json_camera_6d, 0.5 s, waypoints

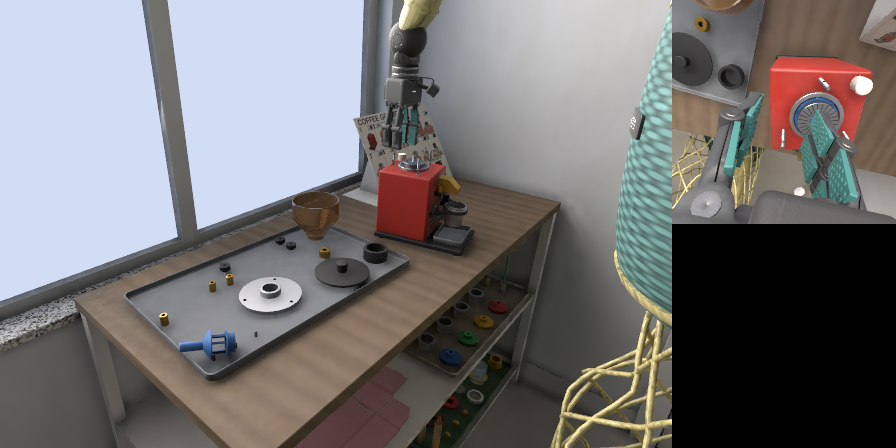R 161 -212 1119, -1 91 42, 69 -29 66, 52. Base. Camera 1327, 1 -91 -42
{"arm": {"position": [0.161, -0.212, 1.119], "rotation": [-0.722, -0.297, 0.624, 0.691, -0.294, 0.660], "gripper": 0.052}, "base": [0.000, 0.000, 0.000]}

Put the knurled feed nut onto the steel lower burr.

{"arm": {"position": [0.060, -0.152, 1.081], "rotation": [-0.729, -0.287, 0.621, 0.685, -0.301, 0.664], "gripper": 0.038}, "base": [0.000, 0.000, -0.001]}
